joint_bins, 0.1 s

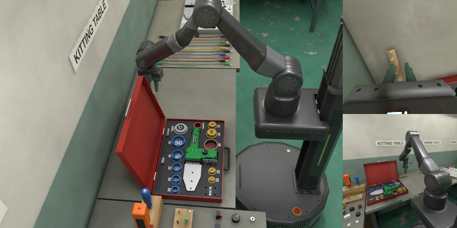R joints 2 54 68 0 58 -82, 656 -86 87, 0 1 -100, -98 18 0, 26. Torso joints 435. Base. Camera 313 1118 1191, 15 -68 -72, -99 -12 -9

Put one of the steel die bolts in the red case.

129 131 123 128 130 127 61 128 128 128 128
